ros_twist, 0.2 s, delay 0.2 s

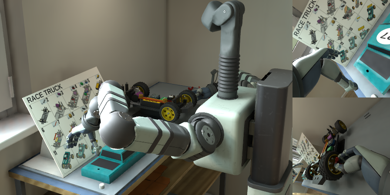R 376 -442 79, 2 100 2, 93 -1 -38, 5, tips 13 30 104, 20 49 105, 5 47 105, -8 36 47. L 442 258 115, -1 1 -100, -98 17 1, 81, tips 13 16 99, 17 -95 101, 4 -96 102, -11 -96 99. Base. Camera -377 1283 772, 46 -82 -35, -87 -49 -1

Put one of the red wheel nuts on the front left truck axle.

right_twist: {linear: {x: 0.002, y: 0.011, z: -0.001}, angular: {x: 0.00, y: 0.00, z: 0.00}}
right_gripper: {position: 0.000}
right_thumb: {thumb_x: 0.000, thumb_y: 0.000, thumb_z: 0.000}
right_index: {index_x: 0.000, index_y: 0.000, index_z: 0.000}
right_middle: {middle_x: 0.000, middle_y: 0.000, middle_z: 0.000}
right_ring: {ring_x: 0.000, ring_y: 0.000, ring_z: 0.000}
left_twist: {linear: {x: 0.000, y: 0.000, z: 0.000}, angular: {x: 0.00, y: 0.00, z: 0.00}}
left_gripper: {position: 0.081}
left_thumb: {thumb_x: 0.000, thumb_y: 0.000, thumb_z: 0.000}
left_index: {index_x: 0.000, index_y: 0.000, index_z: 0.000}
left_middle: {middle_x: 0.000, middle_y: 0.000, middle_z: 0.000}
left_ring: {ring_x: 0.000, ring_y: 0.000, ring_z: 0.000}
cmd_vel: {linear: {x: 0.000, y: 0.000}, angular: {z: 0.00}}
